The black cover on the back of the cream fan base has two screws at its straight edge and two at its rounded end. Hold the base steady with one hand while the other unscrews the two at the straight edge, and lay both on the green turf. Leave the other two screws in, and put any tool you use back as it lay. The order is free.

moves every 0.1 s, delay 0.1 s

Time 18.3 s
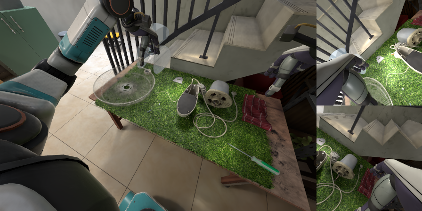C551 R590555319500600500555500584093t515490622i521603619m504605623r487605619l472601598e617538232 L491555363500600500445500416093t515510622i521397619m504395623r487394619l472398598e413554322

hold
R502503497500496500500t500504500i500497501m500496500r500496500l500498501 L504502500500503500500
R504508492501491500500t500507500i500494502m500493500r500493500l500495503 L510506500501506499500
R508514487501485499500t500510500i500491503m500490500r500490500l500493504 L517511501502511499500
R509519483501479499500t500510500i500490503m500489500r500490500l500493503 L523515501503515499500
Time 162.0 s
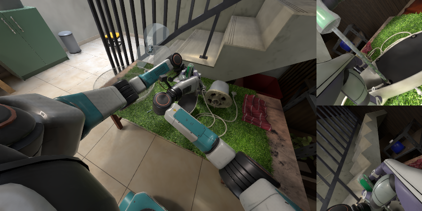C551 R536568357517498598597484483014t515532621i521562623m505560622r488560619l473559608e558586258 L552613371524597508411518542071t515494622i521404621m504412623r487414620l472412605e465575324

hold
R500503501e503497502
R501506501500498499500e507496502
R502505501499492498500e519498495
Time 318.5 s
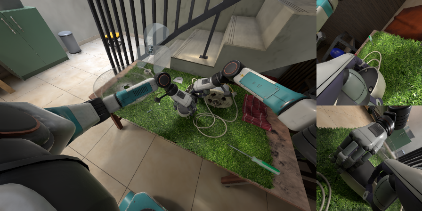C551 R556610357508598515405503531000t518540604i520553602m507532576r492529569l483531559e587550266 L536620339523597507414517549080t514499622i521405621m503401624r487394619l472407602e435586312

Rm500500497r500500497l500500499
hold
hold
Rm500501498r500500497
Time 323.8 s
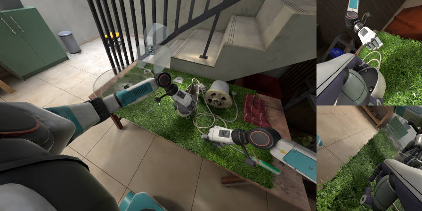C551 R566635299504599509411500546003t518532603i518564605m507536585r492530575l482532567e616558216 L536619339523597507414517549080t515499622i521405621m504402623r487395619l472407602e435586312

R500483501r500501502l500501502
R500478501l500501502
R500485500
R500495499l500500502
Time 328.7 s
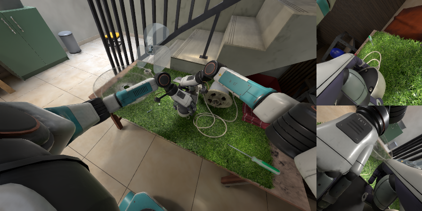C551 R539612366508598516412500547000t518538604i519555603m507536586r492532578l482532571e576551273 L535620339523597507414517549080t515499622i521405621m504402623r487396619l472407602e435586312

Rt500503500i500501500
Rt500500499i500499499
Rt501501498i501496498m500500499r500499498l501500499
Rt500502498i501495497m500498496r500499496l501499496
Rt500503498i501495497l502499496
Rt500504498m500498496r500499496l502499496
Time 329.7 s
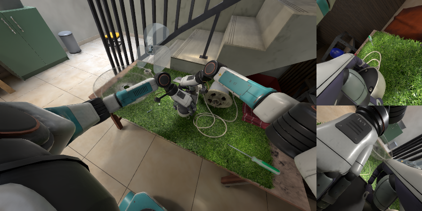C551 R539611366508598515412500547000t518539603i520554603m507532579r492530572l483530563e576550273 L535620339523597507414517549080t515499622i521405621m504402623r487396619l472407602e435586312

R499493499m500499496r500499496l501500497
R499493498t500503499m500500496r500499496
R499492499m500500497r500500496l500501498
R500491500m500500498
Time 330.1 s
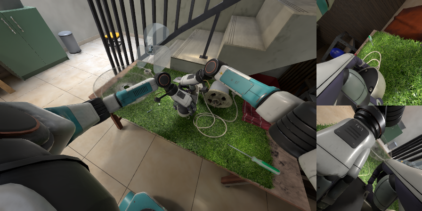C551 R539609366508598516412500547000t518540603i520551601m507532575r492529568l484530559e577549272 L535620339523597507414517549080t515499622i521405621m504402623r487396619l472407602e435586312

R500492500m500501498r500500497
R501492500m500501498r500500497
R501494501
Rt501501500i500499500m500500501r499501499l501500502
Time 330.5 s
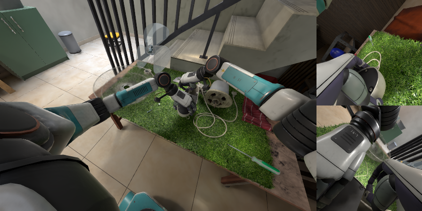C551 R539605366508598516412500547000t517540603i520551601m507533572r492529565l483531557e578547273 L535620339523597507414517549080t515499622i521405621m504402623r487396619l472407602e435586312

R499499500m500500504r499501501l500500504
Rm500501505r499501503l500500505
Rm500501504
Rt500501499i500500499m500501503r500500502l501500503
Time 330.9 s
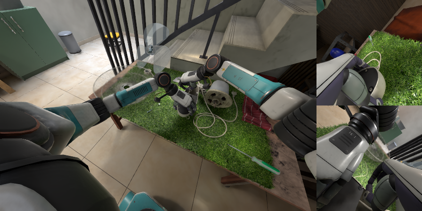C551 R539605366508598516412500547000t518540604i520552602m507533575r492530568l483531560e578547273 L535620339523597507414517549080t515499622i521405621m504402623r487396619l472407602e435586312

Rt500498501i499504501m500501503r500501503l501500504
Rt500494502i499509502m500501503r500500505l500500504
Rt499493501i498509502m500501503r500500506
Rt500495500m500501503r500500505l500500502
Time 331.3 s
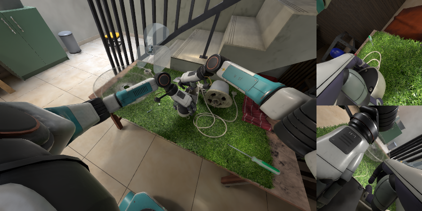C551 R539605366508598516412500547000t518535605i519560604m507534580r492530574l482531565e578547273 L535620339523597507414517549080t515499622i521405621m504402623r487396619l472407602e435586312

Rt500498499m499501503r500501503l500502506
Rm499501503
Rm500501503
R500502500m500501503
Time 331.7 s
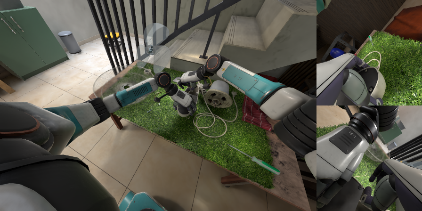C551 R539605366508598516412500547001t518533604i518562604m506536583r492531578l482532570e578547273 L535620339523597507414517549080t515499622i521405621m504402623r487396619l472407602e435586312

R500508499l500500501
R500511499m500500502
R500511499m500500502 Lt501479500m499507501
R500509500
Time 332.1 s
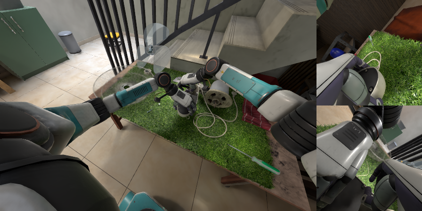C551 R539609366508598516412500547001t518533604i518562604m506536586r492531578l482532570e577549272 L535620339523597507414517549080t515499622i521405621m504402623r487396619l472407602e435586312

R500508501
R500506501
hold
hold
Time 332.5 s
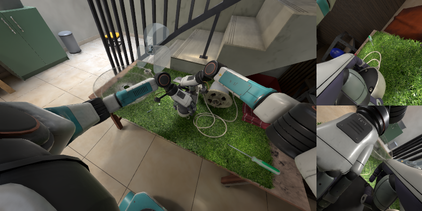C551 R540612366508598515412500547001t518533604i518562604m506536587r492531578l482532570e576551273 L535620339523597507414517549081t515499622i521405621m503402623r487396619l472407602e435586312

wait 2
Rt500502500i500499500
Rt500505500i501496499
hold
Ri501496499
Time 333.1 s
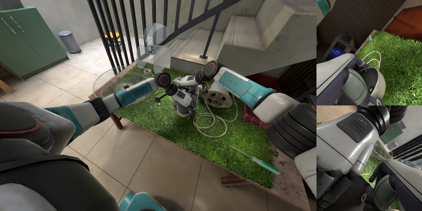C551 R539612366508598516412500547000t518536604i519560604m506536587r492531578l482532570e576551273 L535620339523597507414517549081t515499622i521405621m503402623r487396619l472407602e435586312

Rt500502500i500496499
Ri500496499
Rt500502500i500496499
Rt500502500i500501501
Rt500499499i500499500
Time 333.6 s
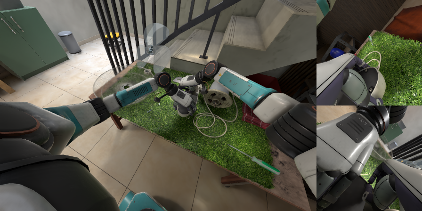C551 R539612366508598516412500547000t518539604i519555603m506536587r492531578l482532570e576551273 L535620339523597507414517549081t515499622i521405621m503402624r487396619l472407602e435586312

Rt500501498i500498499m500500498r500500498l500500499
Rt501503498i501496498m500498496r500499496l501499497
Rt501504498i501496498m500498496l501499496
Ri501495498m500498496r500499496l502499496
Rt500505497i501494497m500498496r500499496l502499496
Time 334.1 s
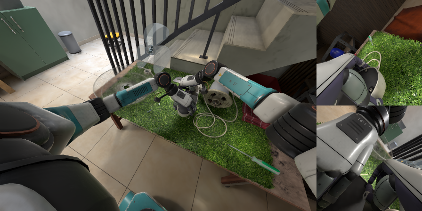C551 R539612366508598516412500547000t518540603i520555603m507534583r492530575l483531566e576551273 L535620339523597507414517549080t515499622i521405621m503402624r487396619l472407602e435586312

Rm500498496r500499496l501500496
Rt500506497i501494496m500499496r500499496l501499496
R500500499m500499496r500499496l501499496
R500499499m500499496r500499496l501500497
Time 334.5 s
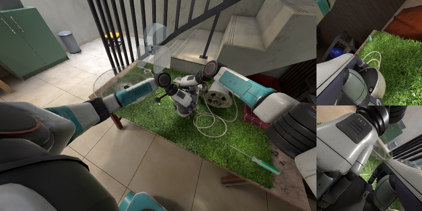C551 R539611366508598516412500547000t517540603i520555603m507532578r492529570l484530561e576551273 L535620339523597507414517549080t515499622i521405621m503402624r487396619l472407602e435586312

R500498500t501506497m500499496r500499496
Rm500499496r500499496l500501498
R500497500t501505497m500500497r500500496
R500496499t501503498i501496498
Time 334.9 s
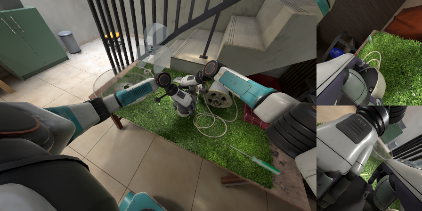C551 R539611366508598515412500547000t518540604i519555603m507531573r492528566l484531558e576550273 L535620339523597507414517549081t515499622i521405621m503402624r487396619l472407602e435586312

Rt500502498m500501500r499501499l500500502
R499497499t500503498m500501501r499501499
Rt500504498i500497498
R500499500t500505498i500496498m500500499r500501498l501500500
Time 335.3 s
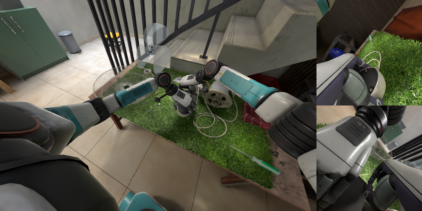C551 R539610366508598516412500547000t518541603i520552602m507532573r492529566l483531558e577550272 L535620339523597507414517549080t515499622i521405621m503402624r487396619l472407602e435586312

Rt501505498i501496497m500500498r500500497
Rt501505497i501495497m500500498l501500499
Rt501505497m500500498 L500500500500500500500
Rt501504498i501497498m500500501r499500500l500500502
Rt500498500i499504501m500502505r500500504l501499505
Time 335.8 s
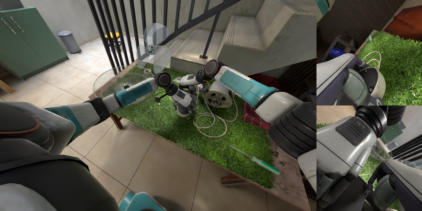C551 R539610366508598516412500547000t518542603i520552602m507532571r492529565l483531557e577550272 L535620339523597507415517549080t515499622i521405621m503402624r487396619l472407602e435586312

Rt500492502i499510502m500503513r499502510l500500508
Rt499491501i498510502m500504511r500502508l499502511
Rt500494501m500501505l499502509
Rm499501503r500501503
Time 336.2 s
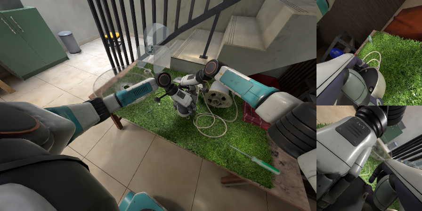C551 R539610366508598516412500547000t517535604i519560604m507535582r492530574l483531565e577550272 L535620339523597507415516549080t515499622i521405621m503402624r487396619l472407602e435586312

R500500500r499501503
R500501500m500501503l500501502
R500502500r500500501
R500502500m500500502
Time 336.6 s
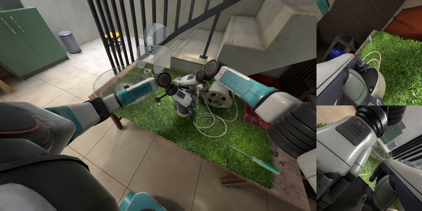C551 R539611366508598516412500547001t518533604i518563604m506536585r491531578l481532570e577550273 L535620339523597507415516549080t515499622i521405621m503402624r487396619l472407602e435586312

R499502500
hold
R500500500
Rt500502500i500499500
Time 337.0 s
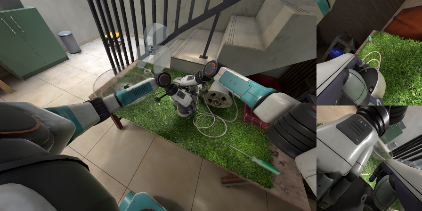C551 R539611366508598516412500547001t518533604i518563604m506536587r492531578l481532571e576551273 L535620339523597507415516549080t515499622i521405621m503402624r487396619l472407602e435586312

Rt500505500i500497500
Lt499479499m500507500r501510503
Ri501497500
Ri501496499
Rt500501500 Lm500506500r501509502
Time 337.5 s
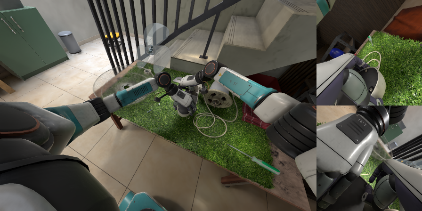C551 R539611366508598516412500547000t518538604i519560604m506536586r492531578l481532571e576551273 L535620339523597507415517549080t515499622i521405621m503402623r487396619l472407602e435586312

Rt500502500i500496499
Rt500502500i500496499
Rt500503500
Rt500499498i500500499r500500499l501500500
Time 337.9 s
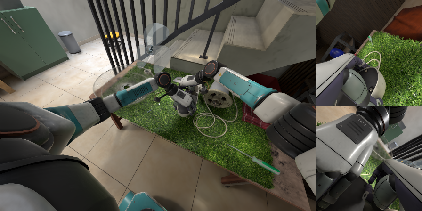C551 R539611366508598516412500547000t517540605i519555603m506536586r492531578l481532571e576551273 L535620339523597507415517549080t515499622i521405621m503402623r487396619l472407602e435586312

Rt500502497i500498498m500499497r500499496l501499497
Rm500498496l502499496
Rt501504498i501496498m500498496r500499496
Rm500498496r500499496l502500496
Rm500498496r500499496l501499496
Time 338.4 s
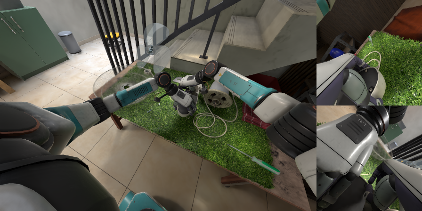C551 R539611366508598516412500547000t518540603i520555602m506534582r492530574l483531566e576551273 L535620339523597507414516549080t515499622i521405621m503402623r487396619l472407602e435586312

Rm500499496r500499496l501499496
Rm500499496r500499496l501499496
R500499499m500499496r500499496l501500496
Rm500499496r500499496
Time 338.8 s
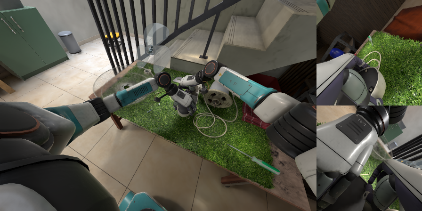C551 R539611366508598516412500547000t518540603i520555602m506533577r492529570l483530561e576551273 L535620339523597507414516549080t515499622i521405621m503402623r487396619l472407602e435586312

R500498500t500504498i500496498m501499496r500499496l500500498
R499498500m501500496r500500496l500501498
R499498500m500500497
Rt501504499m500501498r500500497
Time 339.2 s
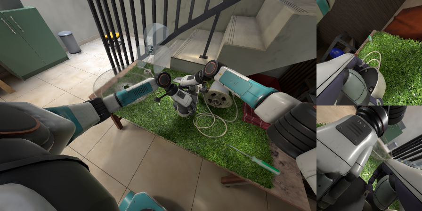C551 R539611366508598516412500547000t518541603i520552601m507532572r492528566l483531557e576550273 L535620339523597507414517549080t515499622i521405621m503402623r487396619l472407602e435586312

R500498500m500501498r500500497
hold
R500498499t500501500i500499500r500501498
R500498499m500500503r499501501l501500503
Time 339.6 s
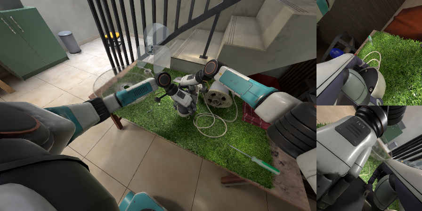C551 R539610366508598516412500547000t518541603i520552602m507533570r492528564l483531556e577550272 L535620339523597507414516549080t515499622i521405621m503402623r487396619l472407602e435586312

Rt500501499i500499499m499500505r499501503l501500505
Rm499501506r499501504l500500506
R500499500
Rm500501503r500500501
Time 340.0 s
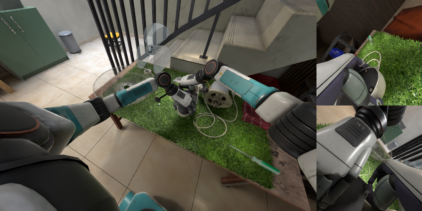C551 R539610366508598516412500547000t518541603i520553602m506533576r492530570l483531562e577550272 L535620339523597507414516549080t515499622i521405621m503402623r487396619l472407602e435586312

Rt500502499l501500502
hold
Rm500500501
R500499500500501500500t500500499i500501500m500500502r500500501l500500502
R500499500500503501500t500496501i499505502m500501505r500501503l500501504
R501500500500506501500t500491502i499510503m500501506l499501505
R501500500501508501500t500491501i498510502m500501505r500501503l499501505
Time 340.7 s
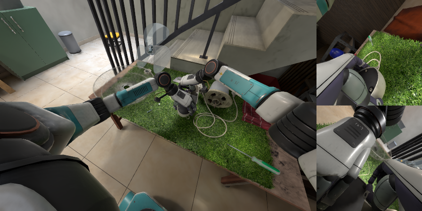C551 R539610366508598515413499548000t517540603i520555602m507534580r492530572l483531564e577550272 L535620339523597507415516549080t515499622i521405621m503402623r487396619l472407602e435586312

R500499499501509501500m500501503r499501503l500501502
R500499499501510502500m500501503r499501503l500501502
R500500500501511502500m499501502l500501502
R501501500501512502500r500500502
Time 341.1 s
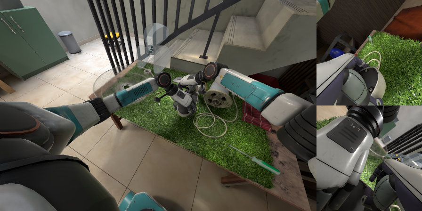C551 R539610366508598515420497560003t517531604i518564604m507535585r491531576l482532568e581549270 L535620339523597507415516549080t515499622i521405621m503402623r487396619l472407602e436586312

R500501499501511501500m500501501
R501501499501510501500
R500501500501508501500l501500501
R500502500501505501500
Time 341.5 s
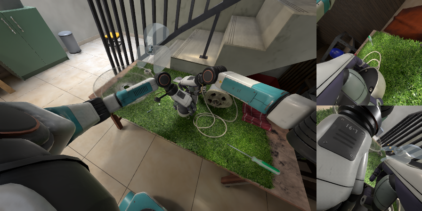C551 R540611366508598515431495572004t517531604i518565604m506536587r491531578l481533569e584548269 L535620339523597507415516549080t515499622i521405621m503402623r487396619l472407602e435586312

R500503500500503501500
R500503500l500500501
R500502501
hold
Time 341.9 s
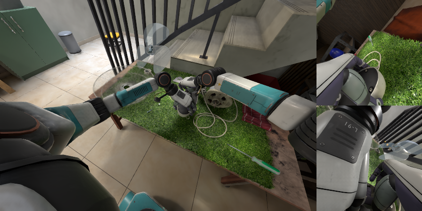C551 R540612366508599515435493576004t517531604i518565604m507536587r491531579l482533570e584549269 L535620339523597507415516549080t515499622i521405621m503402623r487396619l472407602e435586312

R500501500
hold
hold
hold
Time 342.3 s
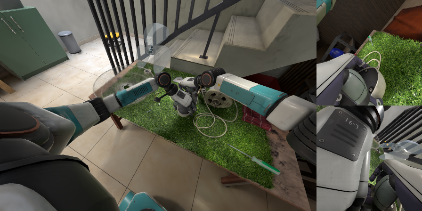C551 R540612366508599515435493576004t517531604i518565604m507536587r491531579l482532570e584549269 L535620339523597507415516549080t515499622i521405621m503402623r487396619l472407602e435586312

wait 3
R499499499
hold
R500499500
hold
Rt500501500
Rt500504500i500496500
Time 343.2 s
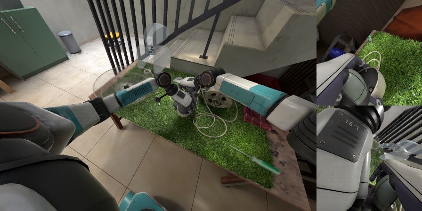C551 R540612366508599515435493576004t517531604i518565604m507536587r491531579l482532570e584549269 L535620339523597507415516549080t515499622i521405621m503402623r487396619l472407602e435586312

Rt500505500
Ri501496500
Ri501495499
Rt500501500i501495499
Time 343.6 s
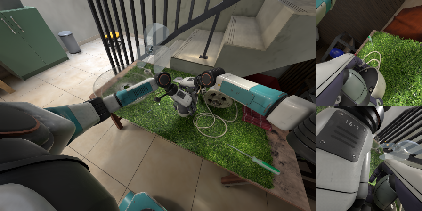C551 R540612366508599515435493576000t517536604i519560605m507536587r491531579l482532570e584549269 L535620339523597507415516549080t515499622i521405621m503402623r487396619l472407602e435586312

Rt500502500i500495499
Rt500503500i500495499
Rt500503500i500500499
Rt500499499i500499499r500500499
Rt501501498i501497498m500499498r500499497l501499499
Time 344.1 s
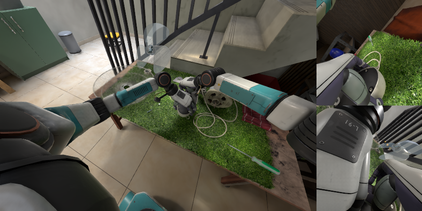C551 R540612366508599515435493576000t517538604i519556603m507536587r491531579l482532570e584549269 L535620339523597507414516549080t515499622i521405621m503402623r487396619l472407602e435586312

Rt501502498i501496498m500498496r500499496l501499496
Ri501496498m500498496r500499496
Rt500503498i500496498m500498496r500499496l501499496
Rm500498496r500499496l501500496
Rt500503499m500498496r500499496l501500496
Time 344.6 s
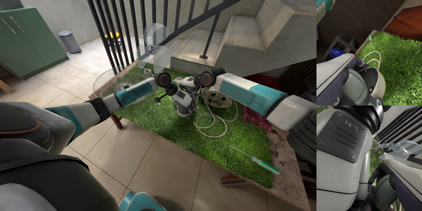C551 R540612366508599515435493576000t518539603i520554602m507534583r491530575l482531566e584549269 L535620339523597507414516549080t515499622i521405621m503402623r487396619l472407602e436586312

Rm500499496r500499496l501500497
Ri501496498m500499497r500499496l501500498
Rm500500497r500500496
hold
hold
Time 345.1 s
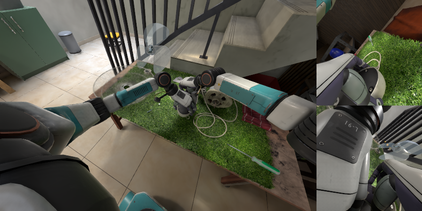C551 R540612366508599515435493576000t518539603i520553602m507533576r492529569l483531560e584549269 L535620339523597507414516549080t515499622i521405621m503402623r487396619l472407602e436586312

R500500499m500500498r500500497
hold
R500499499
hold
hold
R500499500
R500498500
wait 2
R500498500500498500500
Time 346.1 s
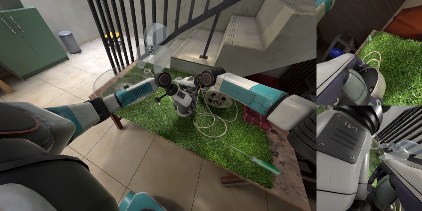C551 R540612366508599515435494576000t518539604i520553603m507533575r492529568l483531560e584548269 L535620339523597507414516549080t515499622i521405621m503402623r487396619l472407602e435586312

R500499500500496499500
R500499500500495499500
R500499499500494499500
R500499499499493499500
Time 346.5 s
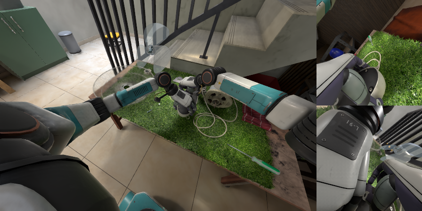C551 R540612366508598516430495571000t518539604i520553603m507533575r492529568l483531560e583549269 L535620339523597507414516549080t515499622i521405621m503402623r487396619l472407602e436586312

R500499500499492499500
R500499500499492499500
R500499499500492499500
R499499499500491498500
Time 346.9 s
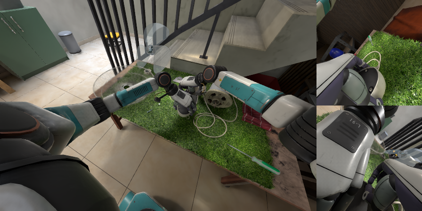C551 R540612366508598516422496562000t518539604i520554603m507533575r492529568l483531560e581550270 L535620339523597507414516549080t515499622i521405621m504402623r487396619l472407602e436586312

R499499500499490498500
R499499500499490499500
R499499499499490499500
R500499499499490498500
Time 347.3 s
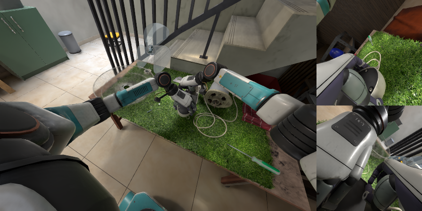C551 R539612366508598515413499550000t518539604i520554603m507533575r492529568l483531560e577551272 L535620339523597507414516549080t515499622i521405621m504402623r487396619l472407602e435586312

R500499500499491498500
R500499500499491498500
R500499500499491499500
R500499500500492499500
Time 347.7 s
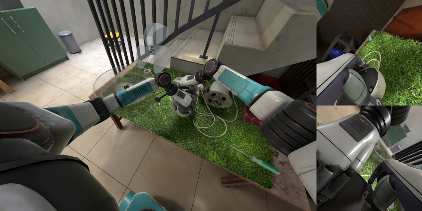C551 R539612366508598515408502538000t518539604i520554603m507533575r492529568l483531560e573550274 L535620339523597507414516549080t515499622i521405621m504402623r487396619l472407602e435586312

R499499500500493499500
R499499499499493499500
R499499499499493499500
R500499499500494499500
